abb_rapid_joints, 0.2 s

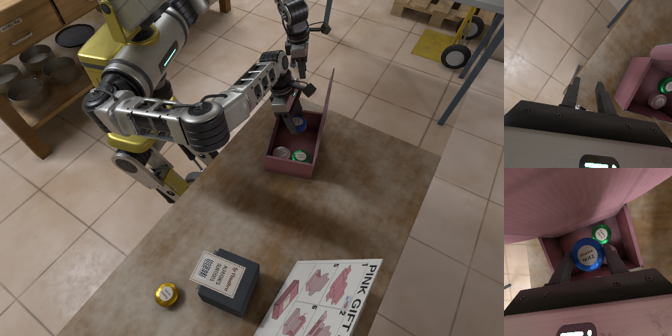R joints 105 14 -102 96 -98 78 -91, 486 -2 134, 37 -1 -93, -9 -100 -2, 55. L joints 119 52 -118 110 -85 73 -118, 459 236 130, 21 0 -98, 13 -99 3, 30. Torso joints 381. Base. Camera 552 -661 846, -17 54 -82, 96 27 -2
T_ROB_R: MoveAbsJ [105.3,14.0,-101.8,95.5,-97.8,78.1,-91.4], vmax, fine, tool0;
T_ROB_R: g_MoveTo 54.9;
T_ROB_L: MoveAbsJ [118.7,52.5,-118.3,110.0,-85.3,72.7,-117.9], vmax, fine, tool0;
T_ROB_L: g_MoveTo 30.0;
Set_torso [381.4];
Set_base [0.0,0.0,0.0];

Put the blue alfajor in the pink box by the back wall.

T_ROB_R: MoveAbsJ [103.4,7.5,-101.9,89.0,-98.8,76.5,-96.3], vmax, fine, tool0;
T_ROB_R: g_MoveTo 53.2;
Set_base [0.0,-0.1,0.0];
